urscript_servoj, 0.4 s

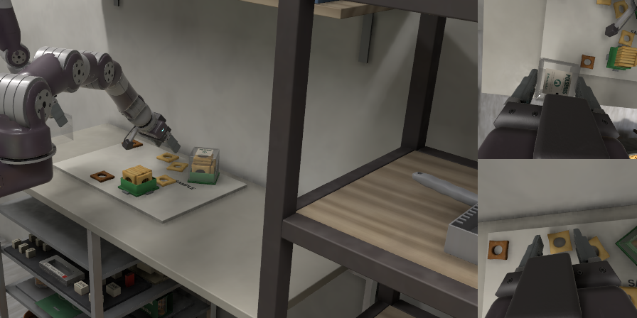R joints -27 80 11 41 116 -16 -100, 692 71 59, 68 6 -74, 8 -100 -1, 63. L joints 7 -7 54 117 -21 -12 12, 388 214 179, 45 -2 -89, -3 -100 0, 76. Torso joints 818. Base. Camera -572 -1322 796, 70 60 -38, 67 -74 5
servoj([-0.4720, 1.3972, 0.2000, 0.7072, 2.0230, -0.2845, -1.7413]) # right
rq_move(85) # right
servoj([0.1233, -0.1202, 0.9438, 2.0468, -0.3583, -0.2044, 0.2117]) # left
rq_move(49) # left
set_torso([0.818])
set_base([0.000, 0.000, 0.0000])

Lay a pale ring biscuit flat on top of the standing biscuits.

servoj([-0.4709, 1.4953, 0.1544, 0.6564, 2.0308, -0.2786, -1.7565]) # right
rq_move(84) # right
rq_move(56) # left
set_base([0.000, 0.000, -0.0001])
